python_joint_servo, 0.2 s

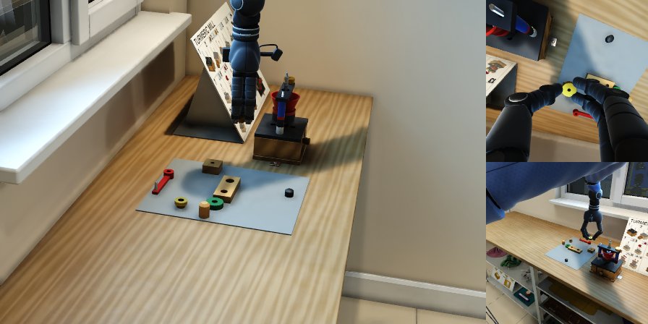R joints 111 24 -123 95 -64 17 47, 817 -114 153, -1 1 -100, -39 92 2, 15, tips 0 -19 176, 15 19 178, -15 19 177. Torso joints 641. Base. Camera 261 1483 814, 29 -86 -42, -94 -35 6
arm.servo_j([1.934, 0.417, -2.139, 1.655, -1.123, 0.305, 0.813])
arm.gripper.move(0.015)
arm.move_thumb(0.000, -0.019, 0.176)
arm.move_index(0.015, 0.019, 0.178)
arm.move_middle(-0.015, 0.019, 0.177)
torso.move(0.641)
base.move(0.000, 0.000, 0.000)

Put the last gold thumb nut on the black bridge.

arm.servo_j([1.962, 0.431, -2.156, 1.677, -1.118, 0.320, 0.659])
arm.gripper.move(0.001)
arm.move_thumb(0.000, -0.009, 0.173)
arm.move_index(0.015, 0.010, 0.175)
arm.move_middle(-0.015, 0.012, 0.175)
